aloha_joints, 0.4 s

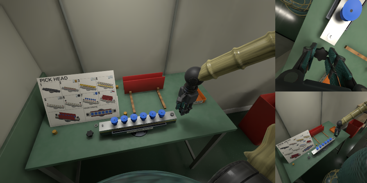R joints 163 54 -12 133 99 44 -50, 473 -446 978, 0 0 -100, 100 4 0, 34. Torso joints 723. Base. Head -22 44. Camera 127 -31 1575, 67 -27 -70, -37 -93 0
[2.839, 0.936, -0.203, 2.327, 1.721, 0.775, -0.879, 0.31, 0.723, 0.000, 0.000, 0.000, -0.384, 0.768]

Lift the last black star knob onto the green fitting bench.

[2.791, 0.890, -0.279, 2.301, 1.715, 0.661, -0.118, 0.22, 0.723, 0.000, 0.000, 0.000, -0.384, 0.768]
